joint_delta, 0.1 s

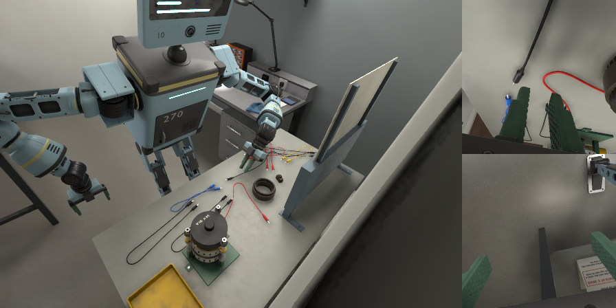R joints 86 109 -147 130 -164 32 -120, 29 -446 716, -1 2 -100, 0 100 2, 110. L joints 66 61 -71 121 83 -54 -43, 364 164 822, -2 -58 -82, 100 -4 0, 22. Torso joints 443. Base. Camera 809 -444 1563, -50 56 -66, 69 72 9

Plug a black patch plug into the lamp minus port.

R501500499500499500501500 L513430459486483472461501 B500500500
